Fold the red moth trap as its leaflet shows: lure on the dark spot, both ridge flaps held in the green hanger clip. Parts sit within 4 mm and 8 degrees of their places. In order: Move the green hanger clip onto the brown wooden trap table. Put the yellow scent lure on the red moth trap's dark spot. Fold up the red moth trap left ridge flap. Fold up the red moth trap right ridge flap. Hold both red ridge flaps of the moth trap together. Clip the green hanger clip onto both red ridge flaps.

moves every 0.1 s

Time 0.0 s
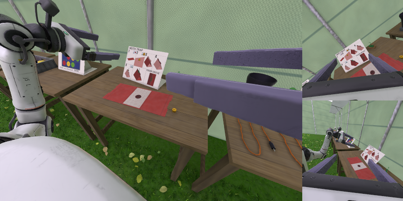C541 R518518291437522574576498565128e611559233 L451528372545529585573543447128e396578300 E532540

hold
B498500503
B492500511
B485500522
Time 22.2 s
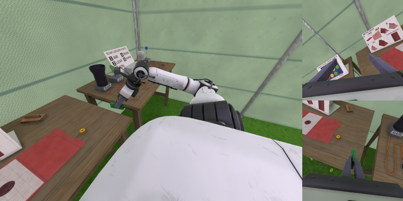C538 R456595360444582513523500597010e565562344 L361530161411529535544543579128e439580115 E435537

E610507
E633508
E648509
E652509
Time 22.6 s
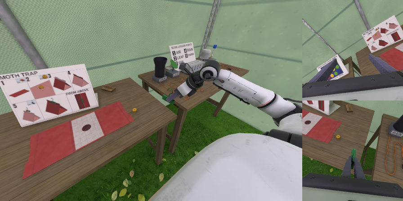C540 R525594365457582538566500575010e613562300 L346529234438529573576543548128e394579157 E463539

E647508
E631507
E607506
E576505
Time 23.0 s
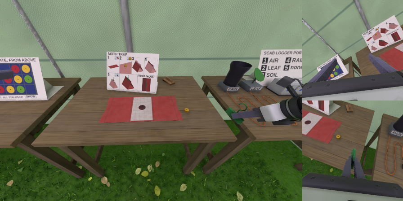C542 R603593323488582556598500520010e634561217 L382528325494529596590543493128e373578235 E500541

hold
hold
hold
hold
hold
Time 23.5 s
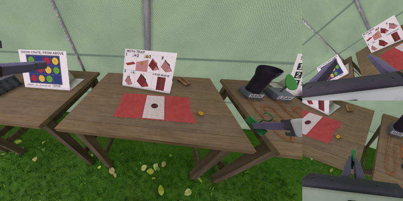C542 R612593312494582557599500510010e632561203 L392528336504529596589543484128e375578248 E506541

hold
hold
R499501506500501500500
R498503514499502500500
R497506524499503500500
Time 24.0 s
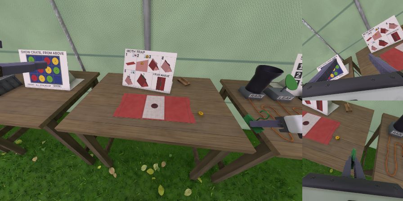C542 R611594316495582556600500508010e634556206 L392528336504529596589543484128e375578248 E506541

R496508532499505500500
R497509537499506500500e503419542
R497510540499506500500
R493513543499506501500
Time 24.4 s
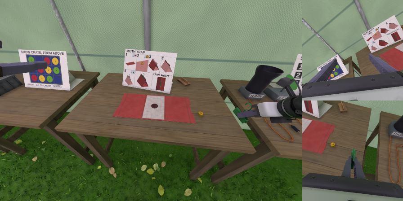C542 R610599332501584554600500499010e635524224 L392528336503529596589543484128e375578248 E506541

R493512546499507500500
R493515545499507500500
R493521539500505500500
R495527529501503501500
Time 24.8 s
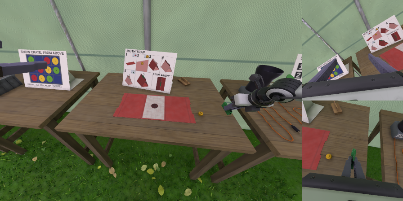C542 R607607350506585552600499491010e624513250 L392528336503529596589543484128e375578248 E506541

R497532518
R498532509
R499526504500500500500
R500518501
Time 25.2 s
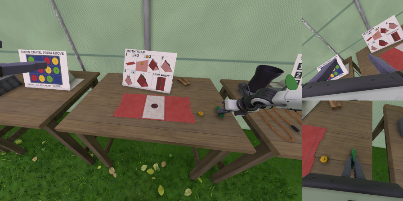C542 R606619354505585552599500490010e620518259 L392528336503529596589543484128e375578248 E506541

R500510500
R500505500500500500532
hold
R500501499
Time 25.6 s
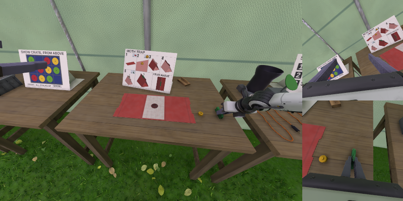C542 R606621354505585553599500490011e620519261 L392528336504529596589543484128e375578248 E506541

hold
hold
hold
R500498500
R500493500
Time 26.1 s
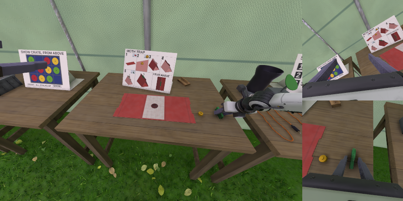C542 R606621354505585552599500490042e620519260 L392528336504529596589543484128e375578248 E506541

R500485500
R500473500
R500463500
R499459500
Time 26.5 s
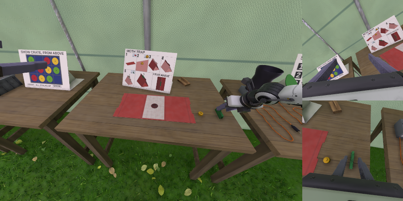C542 R606610354505585553599500490042e621515256 L392528336504529596589543484128e375578248 E506541

R500463500
R500475500
R500486500
R500494500
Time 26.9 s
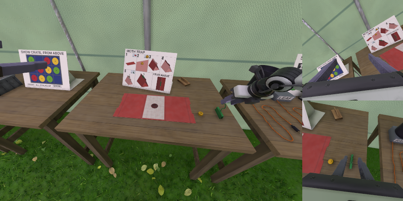C542 R606598354505585553599500490042e621511252 L392528336504529596589543484128e375578248 E506541

hold
hold
R497497500500499500518 L503503501499500500460
R493492500501497500500 L508507503497501499460
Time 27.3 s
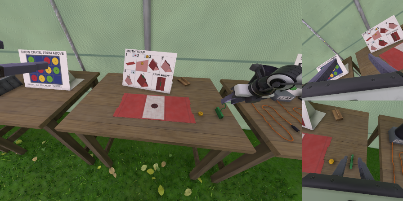C542 R605596354505585553600500491042e621510252 L393529337504530595589542483128e375578248 E506541

R485485500502494500500 L518514506494501498460
R476481499502490500500 L528522509491502498500
R468484498502486500500e504502494 L536528511489503497460
R464492497503483500500e504505496 L541531512487503496470
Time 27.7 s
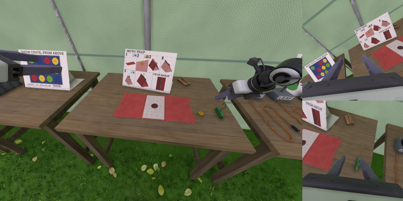C542 R594589353495583556600500508060e622509250 L406539341508543590590535475067e372573249 E506541

R464500497503483501500 L543532513486503496500
R465505498503484501500 L542533513486503496500e494472515
R473517498502488501500 L541533512487504496500e504484524
R481528498501493501500 L541532512487504496500e514499534
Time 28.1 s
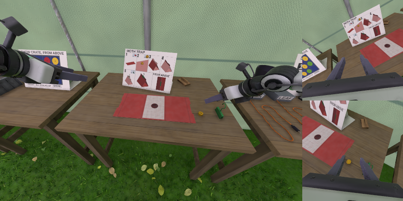C542 R581594352483581556596500529060e623511251 L424554347514561578590524465060e370561256 E506541

R489534498 L543532513486504496500e523508541
R493534499500499500500 L543532512486504496500e529512541
R496524500 L543531512487503496500
R498513499 L542531511487503496500
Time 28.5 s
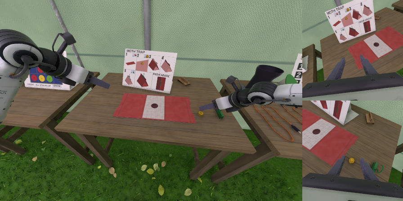C542 R578606352482581556595500530060e621514256 L443568352522575563590510457060e382566273 E506541

L539531511488503497500
R500501500 L536532510490503497500
L529535508493502497500
R500500500 L521537506496501498500
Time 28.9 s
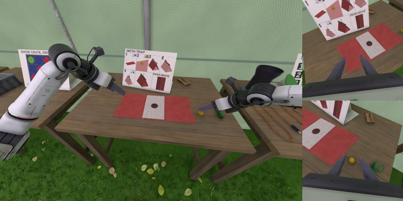C542 R578607352482581556595500530060e620515257 L457583356527582551588500453060e393571282 E506541

L515535505
L511531504
L507521502
L503511501
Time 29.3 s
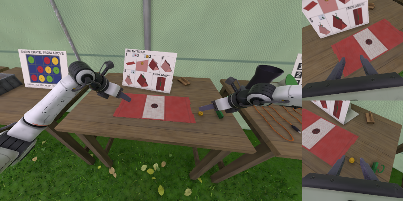C542 R578607352482581556595500530060e620515257 L462595358527582550588500453060e395576280 E506541

L501504500
hold
L500500500
hold
R500501500
R499504502
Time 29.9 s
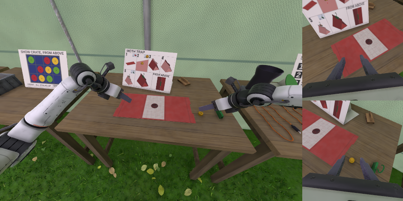C542 R578607352482581556595500530060e621515257 L462595358527582551588500453060e395577280 E506541

R498510504
R498518506
R498525507
R498525505
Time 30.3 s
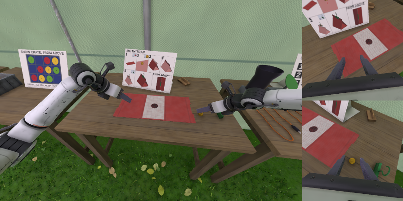C542 R577615354482581556595500530060e618518262 L462595358527582551588500453060e395577280 E506541

R499520502
R500512501
R500506500e497500504
hold
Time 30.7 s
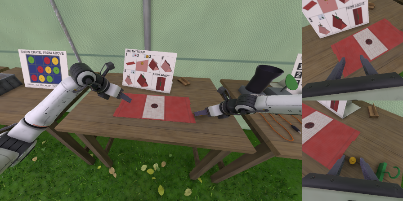C542 R576621355482581556595500530060e617520265 L462595358527582551588500453060e395577280 E506541

R500500500
hold
R501501500500500500460
hold
hold
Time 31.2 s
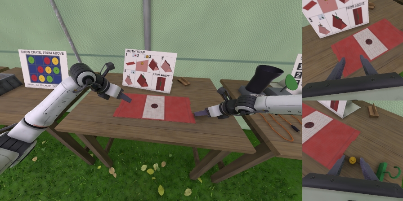C542 R577621355482581556595500530060e617520265 L462595358527582551588500453060e395577280 E506541

hold
hold
hold
hold
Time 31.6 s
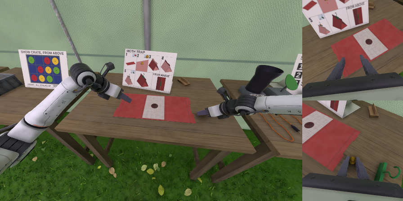C542 R577621355482581556595500530026e617520265 L462595358527582551588500453060e395577280 E506541

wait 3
R500497500
R500492499
R503486493501500500500
R507481485503500501500
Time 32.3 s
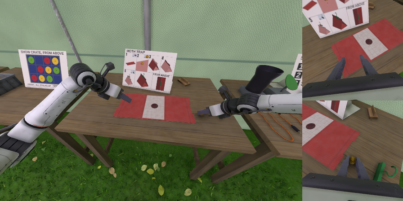C542 R577618353482580557595500530026e618518262 L462595358527582551588500453060e395577280 E506541

R513480474505500502500e522495464
R517480464506500502500e529500448
R518481459507500503500
R518482459507500503500
